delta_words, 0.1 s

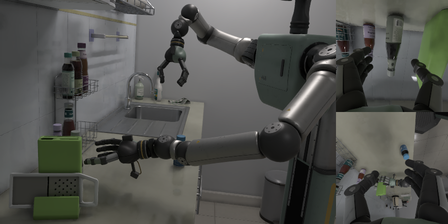R 26 175 1360, -9 94 -34, 96 0 -28, 60, tips 0 -40 145, 23 38 147, 0 37 146, -23 38 147. L -211 386 989, -97 22 11, -11 0 -99, 91, tips 0 55 145, 23 -54 147, 0 -54 147, -23 -54 147. Base. Camera 502, 1 22 97, 100 -6 0

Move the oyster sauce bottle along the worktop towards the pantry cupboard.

R right 0 open 1t500500500i500500500m500500500r500500499 L left 32 down 2 away 1 cw 2 close 18t500488500i500508500m500509500r500508500 B500500500
